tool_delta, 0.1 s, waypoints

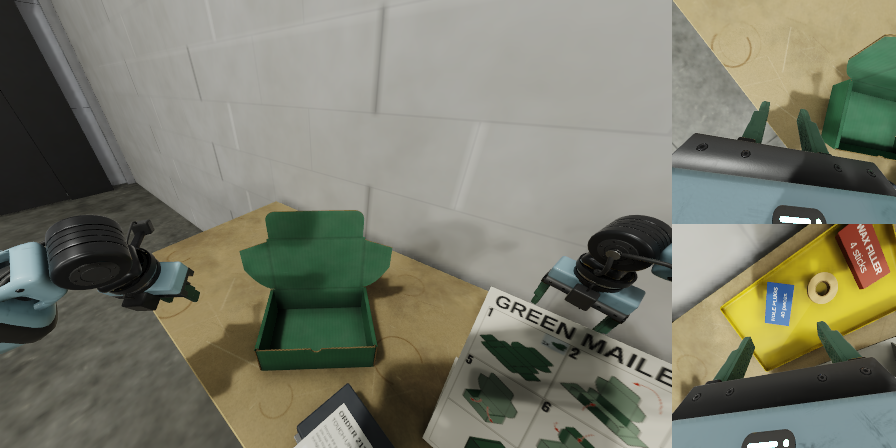R 482 413 319, 14 98 14, 57 3 -82, 88. L -313 364 324, -3 89 45, 100 1 4, 40. Base. Camera 1326, 0 52 86, 100 0 0

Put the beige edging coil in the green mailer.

R527567553494495522500 L500500500501500501500 B500500500
